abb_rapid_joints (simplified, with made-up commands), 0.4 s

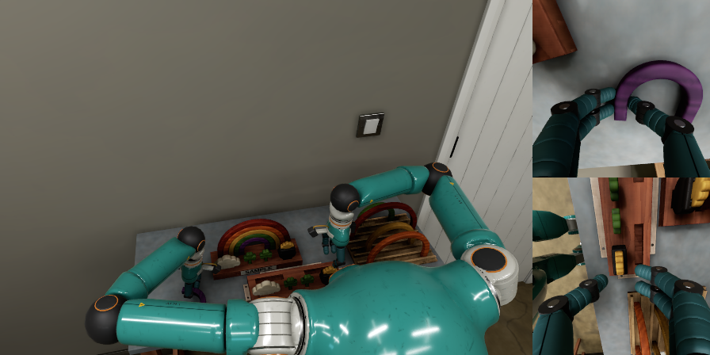R joints 95 35 -64 123 -89 97 -72, 307 -2 132, 4 1 -100, 100 -2 4, 33, tips 0 -25 146, 12 25 147, -12 25 147. L joints 35 90 -36 120 -104 79 -155, 370 414 13, 8 11 -99, -95 30 -4, 14, tips 0 16 146, 12 -14 147, -12 -16 147. Torso joints 473. Base. Camera -372 332 1016, 76 -16 -63, -21 -98 -1
T_ROB_R: MoveAbsJ [95.0,35.3,-64.2,122.7,-88.6,96.7,-72.1], v10, fine, tool0;
T_ROB_R: g_MoveTo 32.9;
T_ROB_R: Set_thumb [0.0,-25.3,145.9];
T_ROB_R: Set_index [11.5,24.6,147.0];
T_ROB_R: Set_middle [-11.5,24.8,146.7];
T_ROB_L: MoveAbsJ [35.2,89.8,-36.2,119.8,-103.9,79.0,-155.3], v10, fine, tool0;
T_ROB_L: g_MoveTo 13.8;
T_ROB_L: Set_thumb [0.0,15.7,146.0];
T_ROB_L: Set_index [11.5,-14.4,147.3];
T_ROB_L: Set_middle [-11.5,-15.9,147.0];
Set_torso [472.9];
Set_base [0.0,0.0,0.0];

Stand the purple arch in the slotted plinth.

T_ROB_R: g_MoveTo 33.3;
T_ROB_R: Set_thumb [0.0,-25.6,145.9];
T_ROB_R: Set_index [11.5,24.7,147.0];
T_ROB_R: Set_middle [-11.5,24.9,146.6];
T_ROB_L: g_MoveTo 0.0;
T_ROB_L: Set_thumb [0.0,4.3,140.7];
T_ROB_L: Set_index [11.5,-6.9,143.2];
T_ROB_L: Set_middle [-11.5,-8.0,143.7];
Set_base [-0.1,0.0,0.0];
